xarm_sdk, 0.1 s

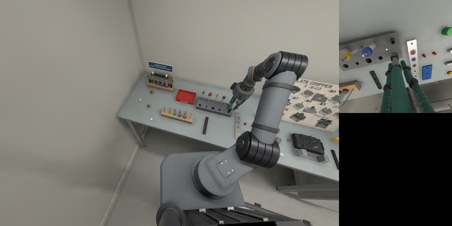R 505 -296 92, 1 0 -100, 17 -98 0, 31. Camera 9 166 825, 54 -2 -84, -5 -100 0
arm.set_servo_cartesian([505.3, -296.2, 91.9, -180.0, -0.4, 10.1])
arm.set_gripper_position(208)

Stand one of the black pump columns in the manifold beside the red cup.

arm.set_servo_cartesian([502.2, -298.1, 76.9, -179.9, 0.1, 9.6])
